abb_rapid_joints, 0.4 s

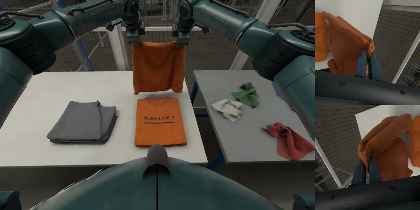R joints 94 11 -82 47 67 -69 -53, 732 -105 1176, 59 3 -80, -80 -2 -59, 8. L joints 98 11 -89 51 70 -71 -46, 716 97 1188, 59 2 -81, 81 2 59, 7. Torso joints 496. Base. Head 0 48. Camera 108 0 1422, 67 0 -74, 0 -100 0
T_ROB_R: MoveAbsJ [94.3,11.0,-82.3,47.0,66.7,-68.9,-53.0], vmax, fine, tool0;
T_ROB_R: g_MoveTo 8.1;
T_ROB_L: MoveAbsJ [98.3,11.3,-88.6,51.3,69.8,-70.8,-45.8], vmax, fine, tool0;
T_ROB_L: g_MoveTo 6.7;
Set_torso [496.2];
Set_base [0.0,0.0,0.0];
Set_head [-0.1,48.1];

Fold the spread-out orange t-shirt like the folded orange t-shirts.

T_ROB_R: MoveAbsJ [94.4,11.8,-82.2,48.8,66.8,-69.6,-52.5], vmax, fine, tool0;
T_ROB_R: g_MoveTo 6.5;
T_ROB_L: MoveAbsJ [98.5,11.8,-88.5,52.5,69.9,-71.6,-45.0], vmax, fine, tool0;
T_ROB_L: g_MoveTo 4.1;
Set_base [0.0,-0.2,0.0];
Set_head [-0.2,48.1];
